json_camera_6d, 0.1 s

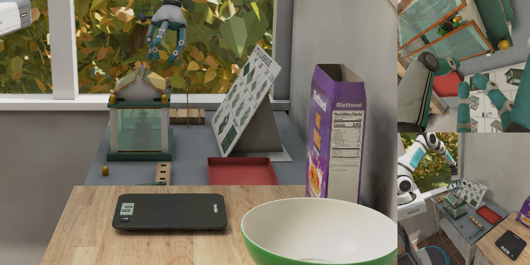R -99 -224 1949, -12 99 -9, 98 14 16, 28, tips 0 -22 147, 112 -36 129, 13 18 147, -13 17 146, -113 -37 129. Base. Camera 594, 1 -96 -28
{"arm": {"position": [-0.099, -0.224, 1.949], "rotation": [-0.173, 0.066, 0.983, 0.977, 0.136, 0.163], "gripper": 0.028, "thumb": [0.000, -0.022, 0.147], "index": [0.112, -0.036, 0.129], "middle": [0.013, 0.018, 0.147], "ring": [-0.013, 0.017, 0.146], "little": [-0.113, -0.037, 0.129]}, "base": [0.000, 0.000, 0.000]}

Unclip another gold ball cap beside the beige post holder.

{"arm": {"position": [-0.095, -0.209, 1.995], "rotation": [-0.164, 0.060, 0.985, 0.979, 0.134, 0.155], "gripper": 0.028, "thumb": [0.000, -0.022, 0.147], "index": [0.112, -0.037, 0.129], "middle": [0.013, 0.018, 0.147], "ring": [-0.013, 0.017, 0.146], "little": [-0.113, -0.037, 0.129]}, "base": [0.000, 0.000, 0.000]}
